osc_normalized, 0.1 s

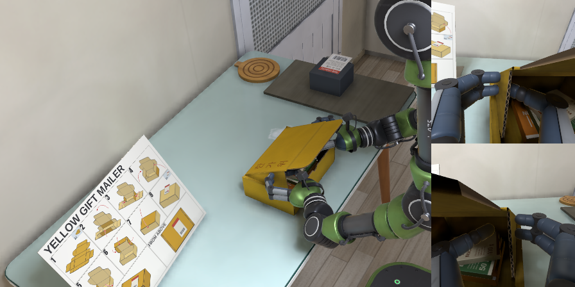R 457 -102 113, 99 16 -3, 16 -99 -1, 28, tips 0 -21 129, 12 25 131, -12 23 130. L 462 108 116, 99 -17 1, -17 -99 0, 0, tips 0 5 124, 12 -12 130, -12 -12 131. Base. Camera -109 933 1114, 51 -56 -65, -81 -57 -14

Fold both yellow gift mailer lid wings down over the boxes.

[-0.074, -0.022, -0.001, -0.003, 0.133, -0.017, 0.62, 0.000, 0.007, -0.004, 0.000, -0.010, -0.005, 0.000, -0.013, 0.006, 0.000, 0.000, 0.000, 0.000, 0.000, 0.000, 0.99, 0.000, 0.000, 0.000, 0.000, 0.000, 0.000, 0.000, 0.000, 0.000, 0.000, 0.000, 0.000]
